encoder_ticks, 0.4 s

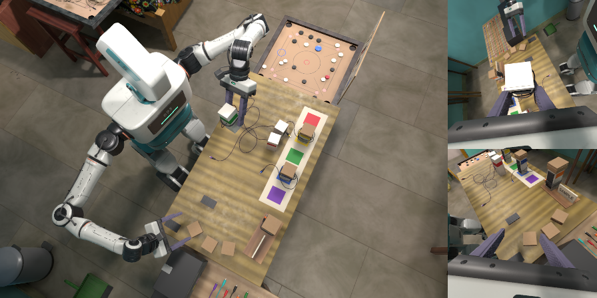R joints 84 78 -77 97 -58 76 -38, 460 -306 145, 15 60 -78, 84 -49 -22, 96. L joints 120 52 -70 106 -58 89 -27, 396 123 389, 26 -50 -83, -95 0 -30, 52. Torso joints 333. Base. Camera 719 -214 1416, -26 20 -95, 77 64 -7
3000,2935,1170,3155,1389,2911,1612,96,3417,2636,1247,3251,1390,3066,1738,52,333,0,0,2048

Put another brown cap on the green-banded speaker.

2901,2960,1144,3200,1352,2741,1433,96,3418,2637,1247,3251,1390,3066,1738,42,333,0,0,2048
